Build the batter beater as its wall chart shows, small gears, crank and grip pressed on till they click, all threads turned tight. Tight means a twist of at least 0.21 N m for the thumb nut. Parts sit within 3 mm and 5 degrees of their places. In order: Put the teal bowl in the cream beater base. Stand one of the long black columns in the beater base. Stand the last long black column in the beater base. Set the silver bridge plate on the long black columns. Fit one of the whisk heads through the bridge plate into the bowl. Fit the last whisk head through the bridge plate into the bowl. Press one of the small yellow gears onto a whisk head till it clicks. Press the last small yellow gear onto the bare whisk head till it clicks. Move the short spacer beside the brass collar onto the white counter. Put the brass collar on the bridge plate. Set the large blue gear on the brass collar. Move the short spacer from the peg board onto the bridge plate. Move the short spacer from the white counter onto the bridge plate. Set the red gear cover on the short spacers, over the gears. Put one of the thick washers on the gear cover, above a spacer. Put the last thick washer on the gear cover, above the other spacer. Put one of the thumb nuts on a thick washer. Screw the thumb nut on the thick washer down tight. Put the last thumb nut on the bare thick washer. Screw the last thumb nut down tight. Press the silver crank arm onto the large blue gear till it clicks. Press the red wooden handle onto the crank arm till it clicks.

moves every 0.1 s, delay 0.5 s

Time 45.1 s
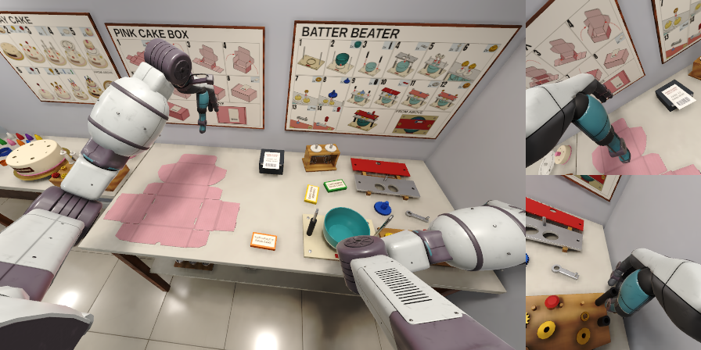C548 R686667330499600500559500580027t521535653i533582654m509581654e567639292 L455607412500600500487500401119t521513652i530370654m506370654e388611309

Rt500499500i500501500m500495500
Rt500501500i500499500m501500500
Rt500506498i500497499m500499498
Rt501512497i499495499m500497498
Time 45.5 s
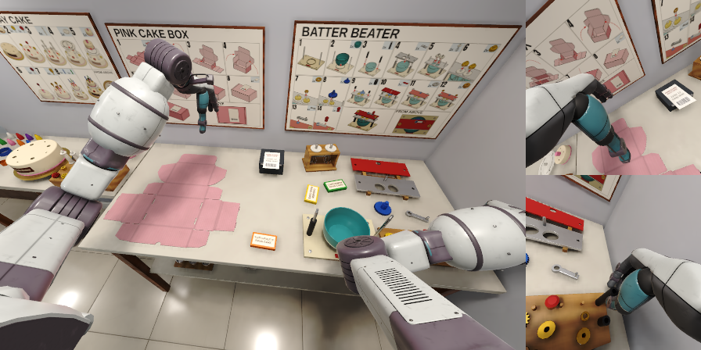C548 R686667330500600500559500580016t522540653i533577654m509575654e567639292 L455607412500600500487500401119t521513652i530370654m506370654e388611309

Rt501509498
Rt501509498
Ri499495498m500496498
hold
